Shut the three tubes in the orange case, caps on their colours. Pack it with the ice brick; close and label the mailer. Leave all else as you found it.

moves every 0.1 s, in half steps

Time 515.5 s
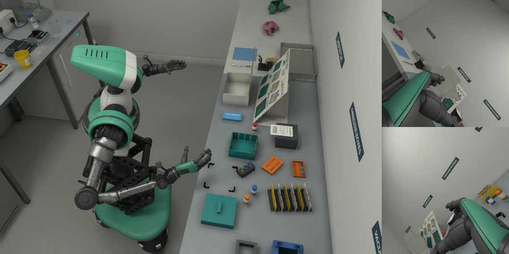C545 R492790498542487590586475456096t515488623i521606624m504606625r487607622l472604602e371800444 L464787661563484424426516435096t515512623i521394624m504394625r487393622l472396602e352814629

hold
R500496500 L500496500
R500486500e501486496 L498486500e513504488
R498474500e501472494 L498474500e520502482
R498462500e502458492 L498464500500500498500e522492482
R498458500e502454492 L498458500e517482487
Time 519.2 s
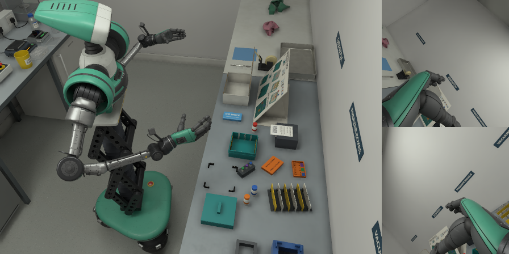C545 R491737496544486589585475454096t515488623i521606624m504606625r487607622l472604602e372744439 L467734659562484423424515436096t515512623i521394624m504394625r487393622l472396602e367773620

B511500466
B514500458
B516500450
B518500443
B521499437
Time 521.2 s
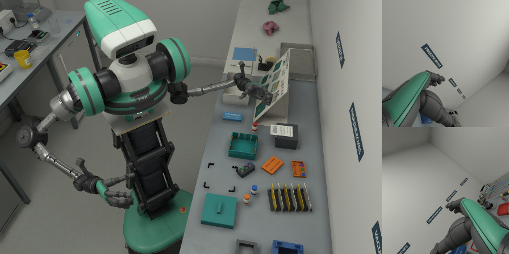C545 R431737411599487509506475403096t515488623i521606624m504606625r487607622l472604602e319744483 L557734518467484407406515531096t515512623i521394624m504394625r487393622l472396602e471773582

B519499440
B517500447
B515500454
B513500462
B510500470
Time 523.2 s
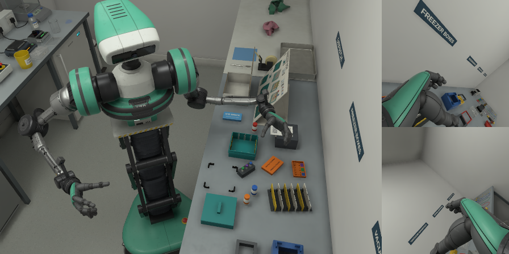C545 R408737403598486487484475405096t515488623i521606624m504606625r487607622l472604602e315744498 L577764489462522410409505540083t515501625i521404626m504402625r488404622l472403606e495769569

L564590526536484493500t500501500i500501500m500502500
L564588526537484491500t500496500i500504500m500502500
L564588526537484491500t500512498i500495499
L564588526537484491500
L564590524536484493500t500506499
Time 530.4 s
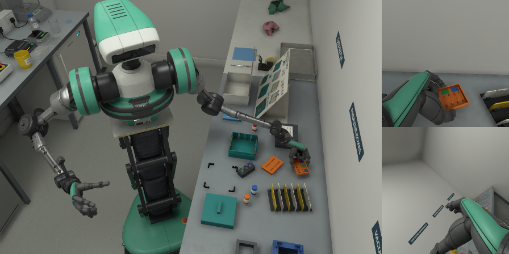C545 R408737404598486487484475405096t515488623i521606624m504606625r487607622l472604602e315744498 L617823498509582444401500483036t515488624i515418625m506456565r490459558l478460553e513768555

L495500485500440500500
L493504484500440500500
L494506482500440500500t502484498m500499499r500499499l500499499
L492508482500442500500
L492508480502442502500
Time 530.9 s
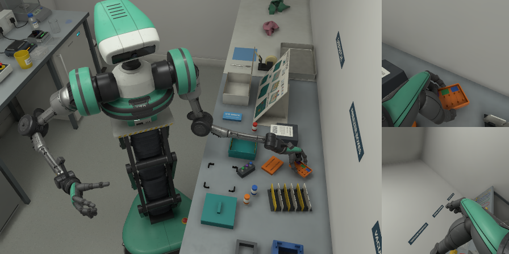C545 R408737403598486487484475405096t515488623i521606624m504606625r487607622l472604602e315744498 L617823495534582453419500441036t516488625i515418625m506455563r490458556l478458551e499775526

L492510480502442502500e494476396
L492508478500442502500e510470414
L494508478500442502500e523468431
L497506477500440502500
L497508477502440502500
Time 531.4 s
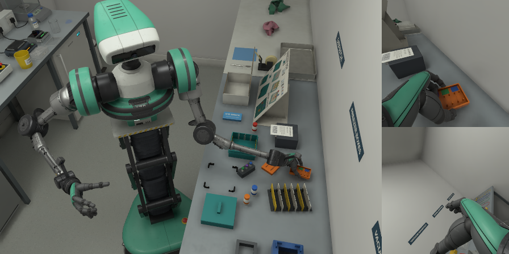C545 R408737403598486487484475405096t515488623i521606624m504606625r487607622l472604602e315744498 L616825491553582478463499407036t516488625i515418625m506455563r490458556l478458551e501768506

L497502483502454500500
L500500492502476500500
hold
hold
hold
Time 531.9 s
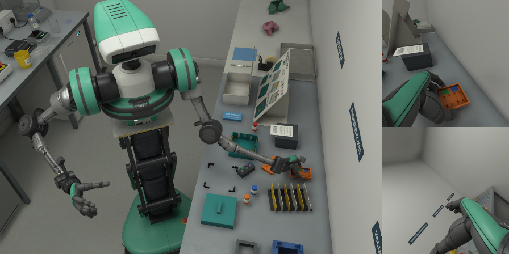C545 R408737403598487487484475405096t515488623i521606624m504606625r487607622l472604602e315744498 L616825490556582488478501402036t516488625i515418625m506455563r490458556l478458551e508763502

L500510500
L500524500
L500532500
L500528500
L498518500
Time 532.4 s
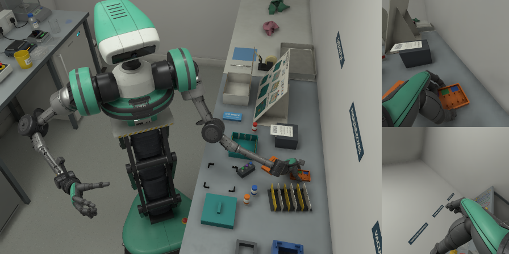C545 R408737403598487487484475405096t515488623i521606624m504606625r487607622l472604602e315744498 L616830490556582488478501402036t516488625i515418625m506455563r490458556l478458551e511762503

L498510500500500500500
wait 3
Lt500492500i500508500
Lt501500500i501500500
Lt500501500i500499500
Lt500501500i500498500
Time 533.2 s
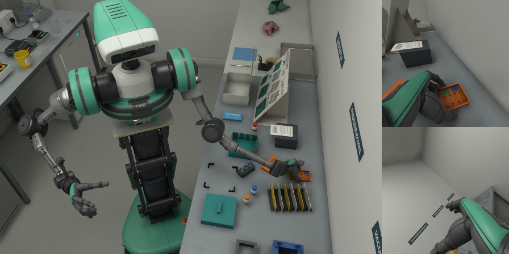C545 R408737403598486487484475405096t515488623i521606624m504606625r487607622l472604602e315744498 L616831490557582488478501402039t518490625i516417625m506455563r490458556l478458551e511762503

Lt499502500i499497500
Lt499502500i499496500
Lt498507500i499491500m500501504r500500503l501502502
Lt497508499i499490500m500500506r500501504l501502503
Lt496507499i498490500m500500506r500503505l501502506
Lt496505499i498493500m500500506r500501506
L496494501t496503500m500501505l500501503
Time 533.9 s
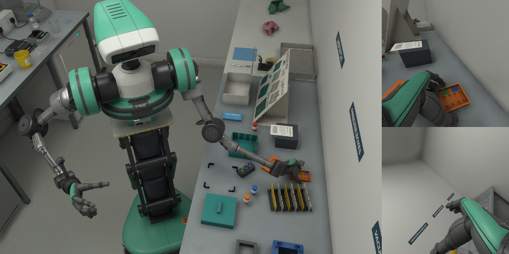C545 R408737403598486487484475405096t515488623i521606624m504606625r487607622l472604602e315744498 L616831490557582488478501402051t517498624i516408625m506456570r490460562l479461556e511762503

L493472503t496502500i498497500m500501504r500499503l500500502
L493448503t499497500i500501500r500500502l500500502
L493438503t502490501i501508501m501500500r500500501l500500501
L493450503t502497500i501502500m500500501r500500501l500500501
L496474501t501498500i500501500
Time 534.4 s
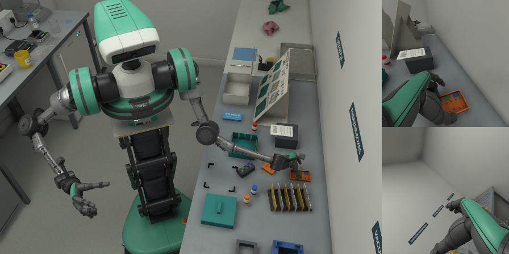C545 R408737403598486487484475405096t515488623i521606624m504606625r487607622l472604602e315744498 L614820490556582488478501402045t515493625i515410626m507457574r490460565l478461559e504764501

Lt500495500i500505500m500500499r500500499l501500500
Lt500502500i500502500m500499500r500500501l501500501
Lm500500501
L498498502504504499500t500499500i500500499m500500501r500500501
L483494503516518501500t500490500i500507500
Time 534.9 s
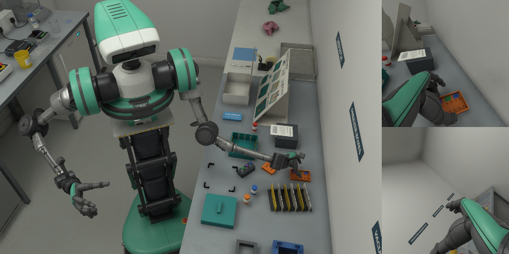C545 R408737403598487487484475405096t515488623i521606624m504606625r487607622l472604602e315744498 L614819490556582488477502403046t515495624i515411626m506456575r490459566l479461560e503764501

L466488505531532507500t500489500i500511500
L456486507539540508500t500490500i500513500e445536546
L455486509541542509500t500491500i500512500e453542568
L453488508541544509500t500491500i500512500e460540581
L456488507541544509500t500491500i500505500e468534585
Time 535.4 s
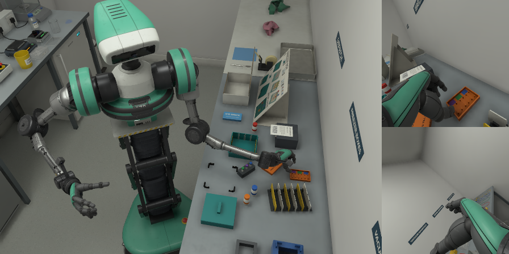C545 R408737403598486487484475405096t515488623i521606624m504606625r487607622l472604602e315744498 L604816492548588498447527420022t515479625i515429626m506456574r490459566l479461560e492773513

L456488507540544506500t500497500i500505500e476526593
L456488507540542506500t500496500e487520598
L454486504539542508500t500498499i500506499r500500499l500500499e497512602
L454488504541542509500t500498500i500501500e507504602
L456488507541544509500e515496603
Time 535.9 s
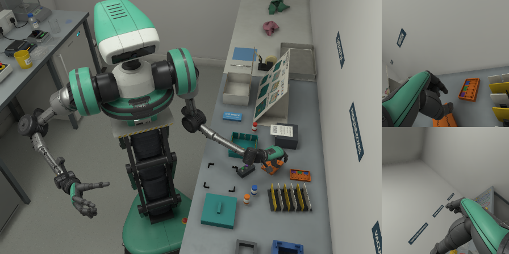C545 R408737403598486487484475405096t515488623i521606624m504606625r487607622l472604602e315744498 L592813494544589513421545459012t515473624i515435625m506456574r490459566l479461559e489777537

L456488507541544509500e525486603
L454490506539542508500r500500501e529480596
L454490506539542508500l500500501e520480580
L454488506541542511500e508480567
L454488506541542509500
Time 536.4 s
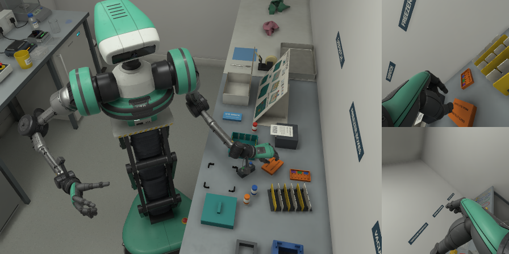C545 R408737403598487487484475405096t515488623i521606624m504606625r487607622l472604602e315744498 L580810497545585528411544508013t515473625i515434626m506456574r490460566l479461560e494773560

L454488506539542508500
L454490506539542508500
L454488506541544509500
L454488506541544509500
L451490508541542509500
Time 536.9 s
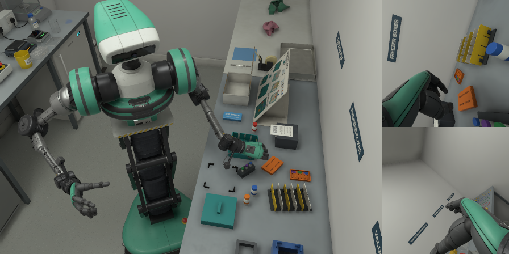C545 R408737403598486487484475405096t515488623i521606624m504606625r487607622l472604602e315744498 L568807499552576539420527554013t515473625i515434626m506456574r490460567l479461560e496766574

L451490508539542508500e529462545
L451490508541542509500
L456490507537540508500
L470494506525524505500
L489498502509510504500
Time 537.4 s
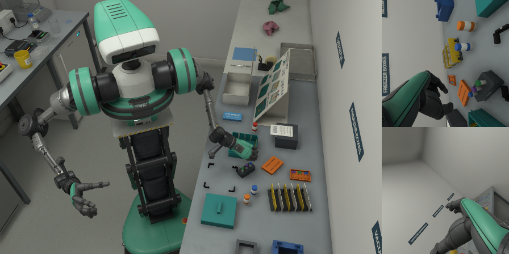C545 R408737403598486487484475405096t515488623i521606624m504606625r487607622l472604602e315744498 L557804501561567543442501581013t515473625i515434626m506456574r490460567l479461560e503757583

hold
hold
hold
L499538504500500500500t500499500i500501500
L496574507500502500500
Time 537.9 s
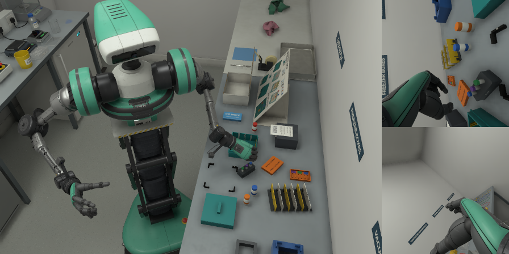C545 R408737403598486487484475405096t515488623i521606624m504606625r487607622l472604602e315744498 L557807501560567543442500582013t515473625i515434626m506456574r490460567l479461560e503757583

L496586507e493508492
L497570503
L500540502500502500500
L498516500
hold
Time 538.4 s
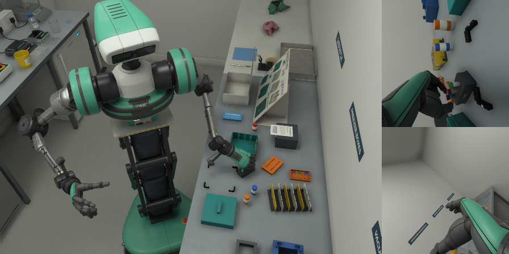C545 R408737403598487487484475405096t515488623i521606624m504606625r487607622l472604602e315744498 L556821502561567542444499583012t515472625i515434626m506456574r490460567l479461560e501759581

hold
hold
L504500501t500494500i500506500
L504500499
L504500499t500494500i500506500
Lt500495500i501506500
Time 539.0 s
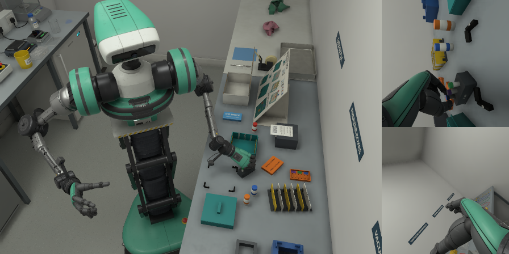C545 R408737403598486487484475405096t515488623i521606624m504606625r487607622l472604602e315744498 L557821502561567542444499583004t515467625i515440626m506456574r490460567l479461560e502759581

Lt500495500i501506500
Lt500497499i501504499r500500499
Lt501495498i501505498m500500498r500500497l500499498
L500498500m500500497l501500497
L500476500m500500497r500500497
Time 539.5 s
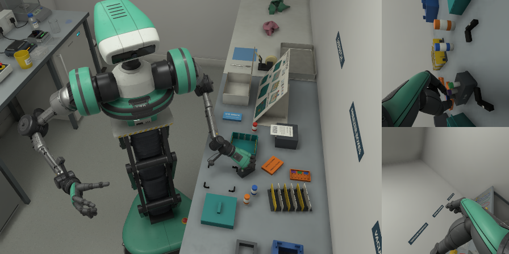C545 R408737403598486487484475405096t515488623i521606624m504606625r487607622l472604602e315744498 L557821502561567542444500583002t515466625i516442626m506456573r490459564l479461558e502759581

L504454501498498500500m500500497r500500497l500500498
L521444498487496505500
L546452497475492511500m500500497r499499498l500499498
L571470495463488519500
L585486494457486521500
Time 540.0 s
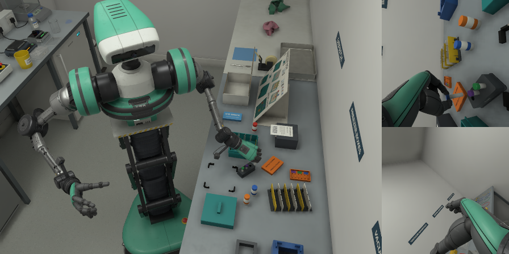C545 R408737403598486487484475405096t515488623i521606624m504606625r487607622l472604602e315744498 L565811501554577534439508579002t515466624i516442626m506456569r490459561l479460555e503756584

L593494493452486524500e522490503
L595496494450486524500e527490500
L593500495448484524500e528492494
L593502495448484524500
L593508495450484524500
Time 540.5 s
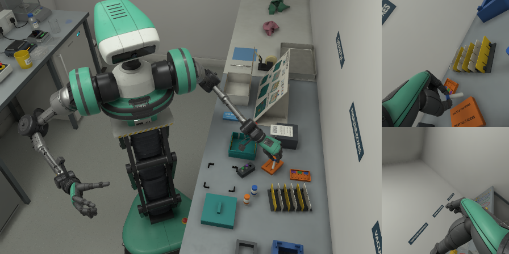C545 R408737403598486487484475405096t515488623i521606624m504606625r487607622l472604602e315744498 L585812498535594506427523565002t515466624i516442626m506456568r490459561l479460555e510754583

L593512495450484522500
L593518495450486522500
L591522495450486524500
L591526495450486524500
L587530494450484524500
